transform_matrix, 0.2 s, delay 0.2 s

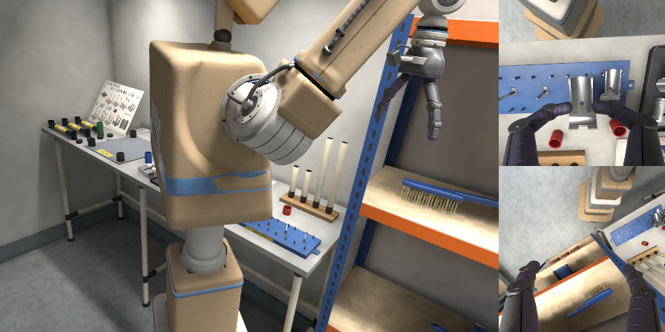R 365 -188 532, 0 0 -100, 0 100 0, 126, tips 0 -74 146, 0 74 147. L 251 284 87, 0 0 -100, -55 84 0, 26, tips 0 22 130, 0 -21 130. Base. Camera -172 -676 670, 35 85 -39, 94 -34 10
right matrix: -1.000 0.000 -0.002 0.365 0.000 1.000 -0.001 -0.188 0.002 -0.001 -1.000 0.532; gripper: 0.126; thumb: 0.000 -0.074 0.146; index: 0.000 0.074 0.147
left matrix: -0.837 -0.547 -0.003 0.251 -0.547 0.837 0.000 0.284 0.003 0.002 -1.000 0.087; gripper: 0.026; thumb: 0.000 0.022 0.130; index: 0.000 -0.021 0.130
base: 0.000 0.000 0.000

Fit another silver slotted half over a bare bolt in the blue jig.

right matrix: -1.000 0.000 -0.002 0.364 0.000 1.000 0.000 -0.188 0.002 0.000 -1.000 0.532
left matrix: -0.838 -0.546 -0.003 0.257 -0.546 0.838 -0.001 0.275 0.003 0.001 -1.000 0.076; gripper: 0.012; thumb: 0.000 0.017 0.128; index: 0.000 -0.013 0.127
